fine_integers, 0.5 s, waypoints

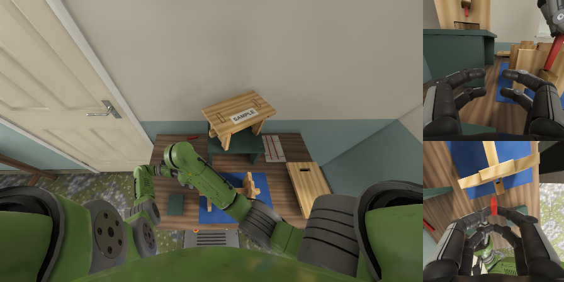R 313 86 197, 2 -3 -100, -97 25 -2, 3, tips 18 -8 146, 18 11 146, -18 5 145, -18 -5 145. L 422 116 110, 13 -99 0, -99 -13 0, 24, tips 18 20 131, 18 -20 130, -18 -20 130, -18 20 130. Base. Camera 103 0 836, 55 -1 -83, -1 -100 0
31286,8609,19650,19166,-24791,556,283,1847,-789,14561,1842,1094,14578,-1842,453,14467,-1842,-450,14464,42160,11579,11021,13057,-11400,13087,2409,1808,2010,13080,1842,-1999,13047,-1842,-1959,13021,-1842,1970,13031,0,0,0

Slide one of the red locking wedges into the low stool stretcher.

28404,8378,19586,22070,-21980,641,0,1847,2307,12464,1842,-3378,11113,-1842,-3563,11152,-1842,3562,11151,42156,11601,11016,13067,-11403,13087,2425,1809,2002,13080,1842,-2027,13060,-1842,-1987,13035,-1842,1917,12973,13,1,0
